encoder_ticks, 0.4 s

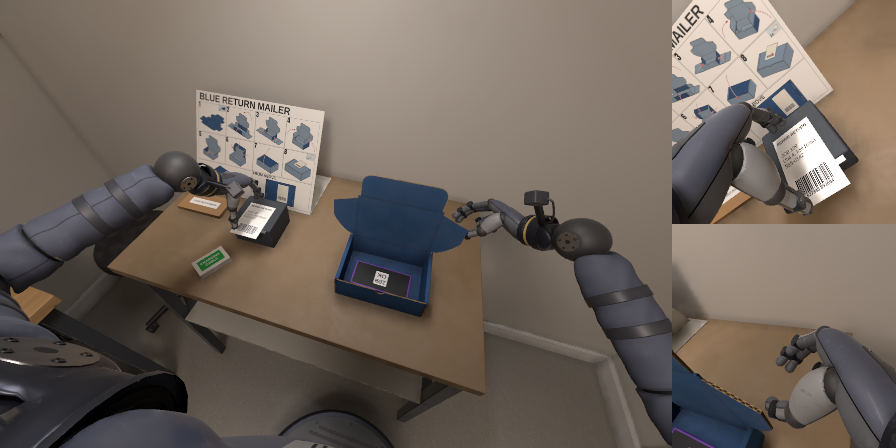R joints 34 37 -31 96 62 -52 43, 606 -131 136, 0 71 -71, 100 0 0, 39, tips 15 20 124, 23 74 125, 7 74 125, -10 40 66, -21 39 59. L joints 19 70 -23 110 56 -59 26, 519 384 118, 2 -1 -100, -100 8 -2, 93, tips 15 7 124, 24 -101 126, 6 -100 125, -10 -40 66, -21 -39 59. Torso joints 725. Base. Head 17 49. Camera 125 23 614, 63 20 -75, 30 -96 0
2430,2472,1690,3142,2758,1453,2534,39,15,20,124,23,74,125,7,74,125,-10,40,66,-21,39,59,2265,2840,1787,3299,2683,1378,2340,93,15,7,124,24,-101,126,6,-100,125,-10,-40,66,-21,-39,59,725,0,0,2048,2244,2603

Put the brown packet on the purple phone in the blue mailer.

2430,2471,1690,3142,2758,1452,2534,39,15,20,124,23,74,125,6,74,126,-10,40,66,-21,39,59,2304,2846,1799,3105,2803,1424,2148,93,15,7,124,24,-100,125,6,-100,125,-10,-41,66,-21,-39,59,725,0,0,2048,2244,2603
